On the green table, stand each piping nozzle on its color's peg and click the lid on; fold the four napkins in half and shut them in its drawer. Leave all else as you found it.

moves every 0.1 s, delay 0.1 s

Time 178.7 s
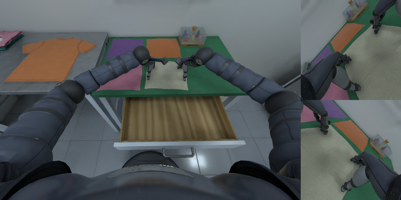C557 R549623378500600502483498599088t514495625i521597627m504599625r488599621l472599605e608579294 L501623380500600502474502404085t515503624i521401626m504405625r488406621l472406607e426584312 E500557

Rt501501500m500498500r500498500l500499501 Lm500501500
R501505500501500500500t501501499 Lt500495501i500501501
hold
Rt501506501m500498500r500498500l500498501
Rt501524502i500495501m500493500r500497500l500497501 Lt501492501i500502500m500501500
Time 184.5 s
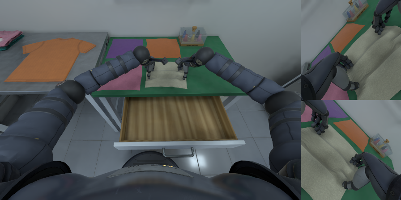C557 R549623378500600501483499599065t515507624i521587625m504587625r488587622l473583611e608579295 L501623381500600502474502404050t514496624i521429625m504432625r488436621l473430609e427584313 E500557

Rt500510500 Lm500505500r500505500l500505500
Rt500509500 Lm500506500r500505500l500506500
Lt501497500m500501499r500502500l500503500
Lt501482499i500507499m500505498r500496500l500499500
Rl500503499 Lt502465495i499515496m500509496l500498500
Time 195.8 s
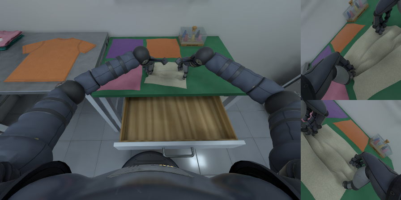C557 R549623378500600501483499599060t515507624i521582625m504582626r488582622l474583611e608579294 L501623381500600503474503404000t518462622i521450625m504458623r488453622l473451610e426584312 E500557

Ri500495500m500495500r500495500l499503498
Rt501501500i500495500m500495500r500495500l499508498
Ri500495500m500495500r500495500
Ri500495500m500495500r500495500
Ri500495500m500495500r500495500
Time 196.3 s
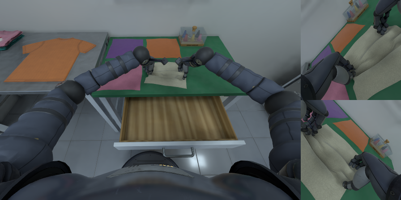C557 R549623378500600502483499599053t514507624i521574625m504575625r488574622l473588610e608579294 L501623381500600503474503404000t518462622i521450625m504458623r488453622l473451610e426584312 E500557

Ri501495500m500494500r500495500
Ri501495500m500494500r500495500
R501505500i500495500m500494499r500495500
Ri500495500m500494499r500495500
Ri500495500m500494500r500495500
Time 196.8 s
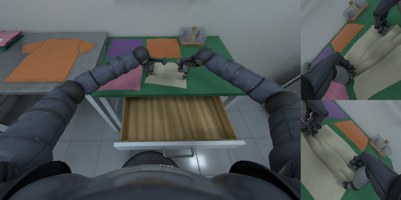C557 R549623378500600502483498599046t515506624i521567625m504568626r488567622l473590609e608579294 L501623381500600503474503404000t518462622i521450625m504458623r488453622l473451610e426584312 E500557

Ri500495500m500495500r500495500
Ri500494500m500495500r500495500
Ri500493500m500495500r500495500
Ri500498499m500495500r500495500
Rt500501500m500495500r500495500
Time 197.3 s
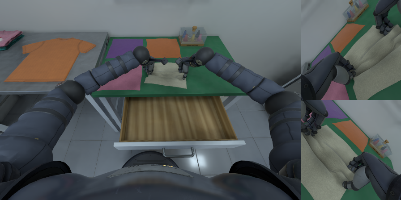C557 R549623378500600503483497599040t515507624i521563626m504560625r488559622l473590609e608579294 L501623381500600503474503404000t518462622i521450625m504458623r488453622l473451610e426584312 E500557

R500506499m500495500r500494500
R500506500m500495500r500494500
Rm500494499r500494500
Rt500505500i500501500m500499499r500497500
Rt501522498i499492498m500495498r500502499l500499500
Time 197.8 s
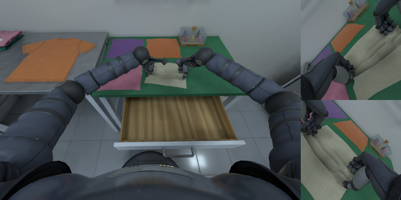C557 R549623378500600502483498599035t515507624i521562625m504553626r488550622l472590609e608579294 L501623381500600503474503404000t518462622i521450625m504458623r488453622l473451610e426584312 E500557

Rt503538492i499484494m500493496
R501505501t505548486i499479491m501489494r500502500l500498501
R501504503t504540486i499483493m501489496r500497500l500497501
Ri499486495m501489496r500495500
R501504501t503527489i498485495m499487496l500499500
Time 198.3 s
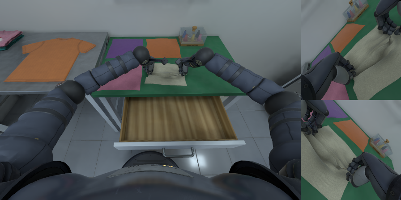C557 R549623378500600502483498599000t516533621i521550621m506548623r488551622l472588609e608579294 L501623381500600503474503404000t518462622i521450625m504458623r488453622l473451610e426584312 E500557

Rt503529487i499483493m500488495
Rt504532485i499482492
Rt504533485i498481492l500499500
Rt504534484i498481491
R501507500t504535483i498480490
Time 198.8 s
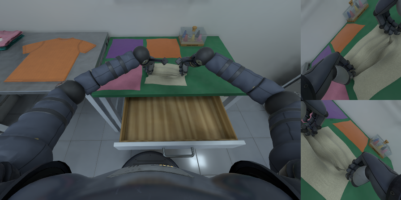C557 R549623378500600503483497599000t516532622i521546623m504546625r488547621l472587610e608579294 L501623381500600503474503404000t518462622i521450625m504458624r488453622l473451610e427584312 E500557

Rt504535483l500499500
Ri497479489
Ri497479488
Rt504536482 L500505500
R501503500499500500500l500499500 L500503500
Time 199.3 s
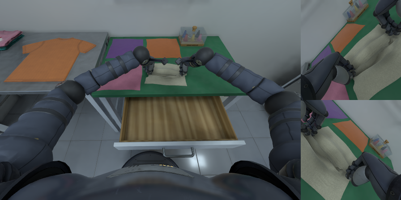C557 R549623378500600503483497599000t516533623i521546624m504546625r488547621l472585610e608579294 L501623381500600503474503404000t518462622i521450625m504458624r488453622l473451610e426584312 E500557

R501501500 L500501500
R501498500 L500497500499500500500
R501494499 L500494500
R500491500499500500500 L500492500
R500490500 L500491500
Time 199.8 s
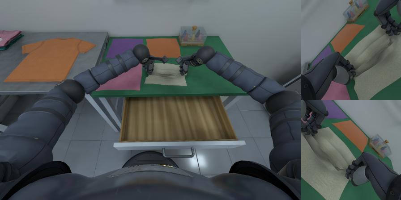C557 R549621378500600501483499599000t517535623i521547625m504544625r488547621l472584610e608578294 L501621380500600502474502404000t518461622i521450626m504458623r488453622l473451610e426583312 E500557

R499491501 L500491500499500500500
R500491501 L499491500
R500491500 L499491500
R500492500 L500491500
R499492500 L500491500
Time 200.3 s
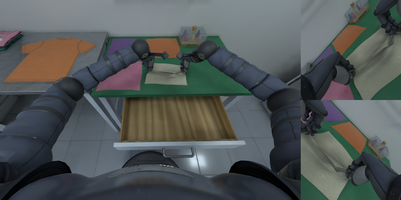C557 R549617378500600501483499599000t518535623i522547625m504543624r488547621l472584610e608576295 L500617380500600501474501404000t518461622i521450626m504458623r488453622l473451610e426581313 E500557

R499492500499500500500 L500492500
R500494500 L500494500499500500500
R500495500 L500496500
L500498500
hold
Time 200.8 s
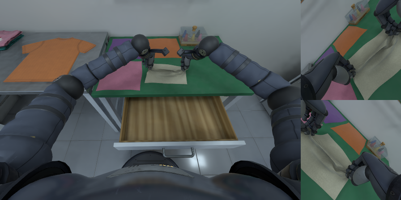C557 R548613378500600500483500599000t518535623i522547625m504543624r488547621l472584610e608575296 L500613380500600500474500404000t518461622i521450626m504458623r488453622l473451610e427579314 E500557

hold
hold
hold
hold
hold
hold
R500500500
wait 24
R500497500 L500497500
R500495500 L500495500
R500492500 L500492499
R500491500 L500490499
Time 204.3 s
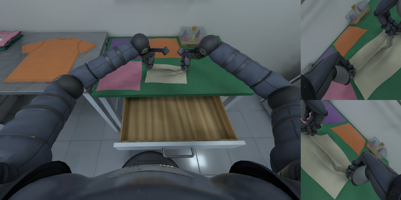C557 R549612378500600500483500599000t518535623i522547625m504543624r488547621l472584610e608575296 L500612380500600500474500404000t518461622i521450626m504458623r488453622l473451610e427579314 E500557

R500488500 L500488500
R500487500 L500487500
R500486500 L500486500
R500485499 L500485500
R499484499 L500484500
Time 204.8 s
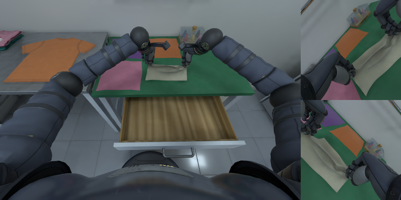C557 R549606378500600500483500599000t517535623i522547625m504543624r488547621l472584610e608572297 L501606380500600500474500404000t518461622i521450626m504458623r488453622l473451610e427576315 E500557

R500484500 L500484500
R500485500 L500485500
R500485500 L500485500e499489503
R500486500e500490503 L500486500
R500487500 L499487500
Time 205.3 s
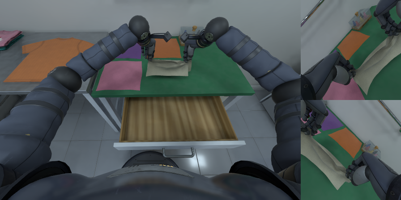C557 R548596378500600500483500599000t517535623i522547625m504543624r488547621l472584610e608568298 L501596380500600500474500404000t518461622i521450626m504458623r488453622l473451610e427570317 E500557

R500489500 L500489500
R500491500 L500491500
R500493500 L500493500
R500495500 L500495500
hold
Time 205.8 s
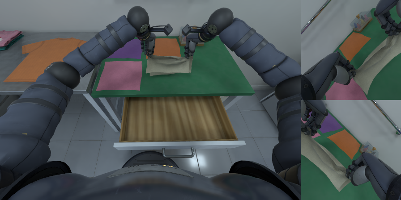C557 R549592378500600500483500599000t517535623i522547625m504543624r488547621l472584610e608566299 L501592380500600500474500404000t518461622i521450626m504458623r488453622l473451610e428568317 E500557

hold
hold
hold
hold
hold
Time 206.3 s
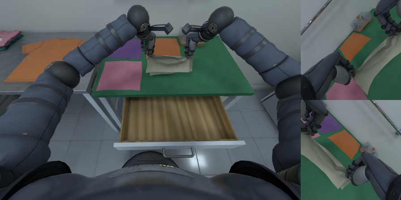C557 R549591378500600500483500599000t517535623i522547625m504543624r488547621l472584610e608565299 L501591380500600500474500404000t518461622i521450626m504458623r488453622l473451610e428568317 E500557

hold
hold
hold
hold
hold
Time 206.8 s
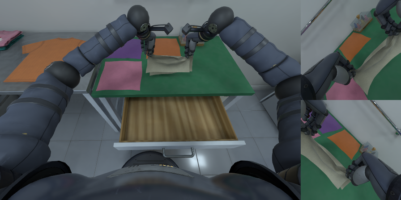C557 R549591378500600500483500599000t517535623i522547625m504543624r488547621l472584610e608565299 L501591380500600500474500404000t518461622i521450626m504458623r488453622l473451610e428568317 E500557

hold
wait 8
R501500497 L501500497
R503500495 L502500494
R505500492 L504500491
R505500489500499500500 L506500489
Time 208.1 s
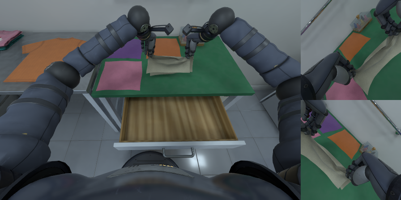C557 R549591377500600500483500599000t517535623i522547625m504543624r488547621l472584610e609566298 L501591379500600500474500404000t518461622i521450626m504458623r488453622l473451610e428568317 E500557

R507500486 L508500486
R509500484 L509500483
R510500482 L511500481500499500500
R511500479 L512500479
R513500477500499500500 L513501476
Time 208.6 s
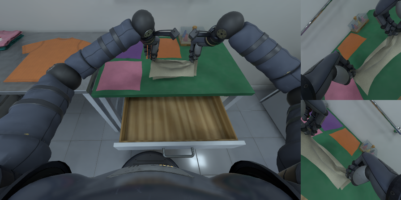C557 R553592369500600500482500598000t517535623i522547625m504543624r488547621l472584610e615566292 L505591371500600500474500403000t518461622i521450626m504458623r488453622l473451610e428570317 E500557

R514501475 L514501474
R515501475 L514500473500499500500
R515500475 L514500473
R514501474499499500500 L515501473e509501501
R514501474 L515501473e508493503
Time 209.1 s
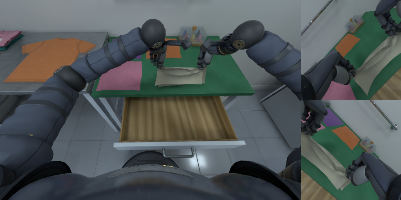C557 R562592354500600500482500598000t518535623i522547625m504543624r488547621l472584610e626564277 L514592355500600500476500403000t518461622i521450626m504458623r488453622l473451610e433572317 E500557

R514502474500499500500 L514502473e507488504
R514504474500499500500 L514503473499499500500e507487504
R513506474 L513505474e508489503
R513507475500499500500 L512507474500499500500e509488503
R512509475 L512509474e509488503
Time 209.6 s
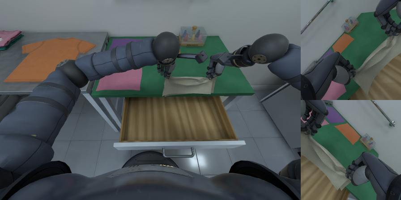C557 R569595340500600501480499598000t518535623i522547625m504543624r488547621l472584610e634559260 L521594340500600500477500403000t518461622i521450626m504458623r488453622l473451610e437566319 E500557

R511510475 L511510474e512497501
R511512475 L511512474e514500500
R510514476499499500500 L510514475e513495501
R509515476 L509515476e512496501
R509516477 L508516476499499500500
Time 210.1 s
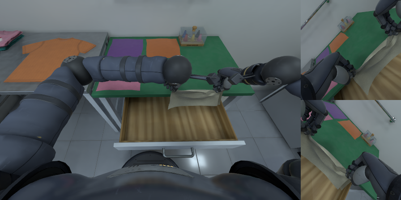C557 R575600327500600500479500598000t518535623i522548625m504543624r488547621l472584610e637553246 L527600328500600500477500403000t518461622i521450626m504458623r488453622l473451610e442564320 E500557

R509517477 L508516476
R508517477 L508517477
R508516478500499500500 L508516477
R508515480 L508516478
R507514482 L507515482
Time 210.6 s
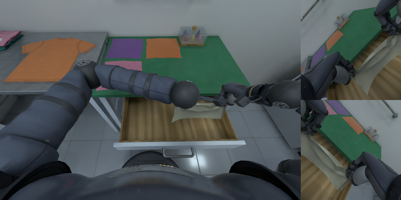C557 R579609315500600500478500598000t518535623i522548625m504543624r488547621l472584610e637543232 L531609315500600500478500402000t518461622i521450626m504458623r488453622l473451610e450569318 E500557

R505514485 L505514485500499500500
R504514489499500500500 L504513488
R503514491 L504514490499500500500
R503515493498500500500 L502516494498500500500
R502516495 L502516496498500500500
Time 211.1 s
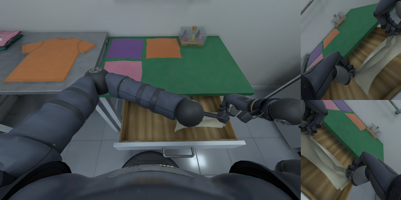C557 R582617307500600499478501597000t518535623i522548625m504543624r488547621l472584610e636538227 L534617306500600499479499402000t518461622i521450626m504458623r488453622l473451610e455574316 E500557

R501517498498500500500 L501516497
R501517499 L500517498499500500500e498513495
R500517500498500500500 L500517500498500500500e495519493
R499517502498500500500 L500517502498500500500e494522492
R500517503498500499500 L500517504498500500500e494518493
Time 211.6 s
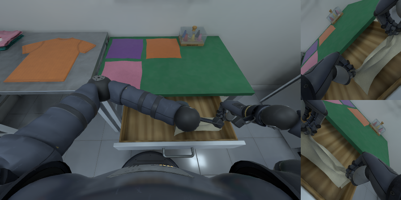C557 R583628306500600495478505597000t518535623i522548625m504543624r488547621l472584610e637543231 L535627305500600495479495402000t518461622i521450626m504458623r488453622l473451610e454584313 E500557

R500516504498500499500 L500516505498500500500e494516493
R500514505498500500500 L499514505498500499500e494514493
R499512506498500500500 L499512505498500499500e494513493
R499511507497500500500 L499511507497500500500
R499510507497500500500 L500511507497500500500
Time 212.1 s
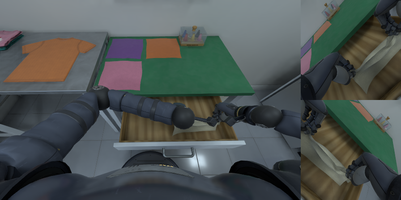C557 R582636308500600491478509597000t518535623i522548625m504543624r488547621l472584610e638549238 L535635308500600491479491403000t518461622i521450626m504458623r488453622l473451610e451591309 E500557

R500510508498500500500 L500511508498500500500
R501510508498500500500 L500510507498500500500
R500510508498500500500 L499510508498500500500
R499510508497500500500 L499510508498500499500
R500510508 L499510509497500499500
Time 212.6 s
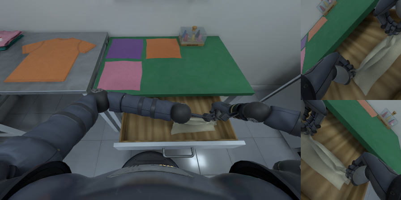C557 R583641312500599487478513597000t518535623i522548625m504543624r488547621l472584610e637554242 L535641311500599487479487403000t518461622i521450626m504458623r488453622l473451610e449593309 E500557

R500510508498500500500 L500510508497500500500
R500510508497500500500 L500510508498500500500
R499510509 L500510508498500500500
R499509508498500500500 L500510508498500500500
R500509506 L500509507498500500500
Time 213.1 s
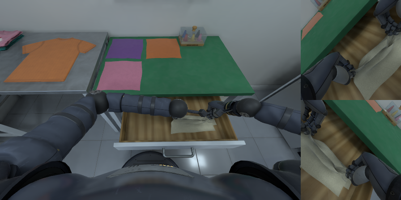C557 R582647317500598482478518596000t518535623i522547625m504543624r488547621l472584610e636561248 L534647316500598481479482404000t518461622i521450626m504458623r488453622l473451610e448594308 E500557

R500507506499499499500 L500507505
R500505504499500499500 L500504503499500500500
R500502502499500500500 L500502502
hold
hold
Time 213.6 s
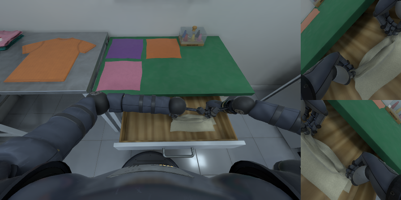C557 R582650319500598479477520595000t518535623i522547625m504543624r488547621l472584610e636563250 L535650318500598479479480404000t518461622i521450626m504458623r488453622l473451610e448595307 E500557

hold
R500500501502500500500 L499500501502500500500
R500499503503500500500 L499499503503500500500
R500499504504500500500 L500499505504500500500
R500499505505500500500 L500499506505500500500
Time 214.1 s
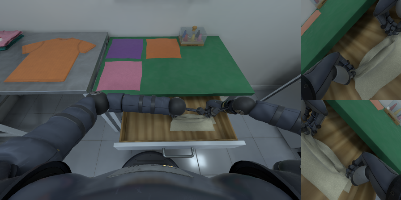C557 R583650320500598482477517596000t518535623i522547625m504543624r488547621l472584610e636563250 L534649319500598482479483404000t518461622i521450626m504458623r488453622l473451610e448595307 E500557

R500499505505500500500 L500499505506500500500
R499499505505500500500 L500499505505500500500
R499498505505500500500 L500499505505500500500
R500498505505500500500 L499499505505500500500e500496503
R500499506506500500500 L500498505505500500500
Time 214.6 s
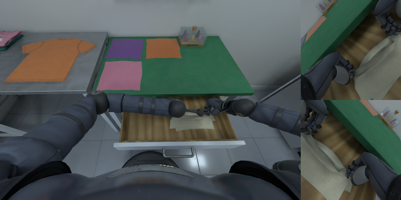C557 R582649323500600492477508597000t518535623i522548625m504543624r488547621l472584610e636563249 L534649323500600492479492403000t518461622i521450626m504458623r488453622l473451610e448594308 E500557

R500499506506500500500 L500498505505500500500
R500499505505500500500 L500499505505500500500
R499499505505500500500 L499499505505500500500
R499499504504500500500 L500499505504500500500
R500499503503500500500 L500500503503500500500
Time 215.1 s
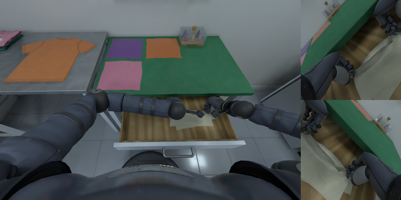C557 R582648326500600502478498597000t518535623i522548625m504543624r488547621l472584610e636563249 L534648326500600501479501402000t518461622i521450626m504458623r488453622l473451610e448593309 E500557

L500500501502500500500
hold
hold
Rt502530485i497481490m501496496r499502501l500499500 Lt502472486i497521490m501503497r499498500l499498500
Rt500514495i499498498m500510501r499512502l500496500 Lt499489496i499504497m500489501r499492500l497488501
R500501499t498493501i500516501m499523501r499522501l500494500 Lt497511502i500486501m499473504r499482501l498481501
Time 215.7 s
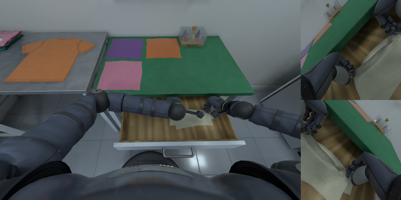C557 R582648327500600504478497597000t518535623i521548625m505544624r488547621l472584610e636563248 L534648327500600503479503402000t518461622i522449626m505458624r488453622l473451610e448593309 E500557

Rt497485502i500524501m499525502r499523499l500494499 Lt497519503i499481501m500473502r500480500l500480500
R500500500t497480503i499524500m499519501r501515499 Lt497523503i499479499m498479500r501486500
Rt499489501i500513499m500510500r501507499l500498500 Lt499512501i500488499m499491499r501490499l501493499
Ri500503499 Lm499497500r500494500l501495499
Ri500499500 Lr500496500
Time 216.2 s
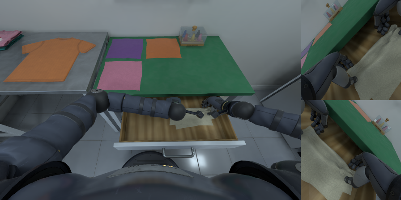C557 R583648327500600503477497597038t515520624i521574625m504572625r488573622l472576609e636563248 L534648327500600503479503402038t515480624i521427625m504427625r488429622l472428610e448593308 E500557

Lt500499500i500501500
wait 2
L500501499
R500501499
hold
L500500499
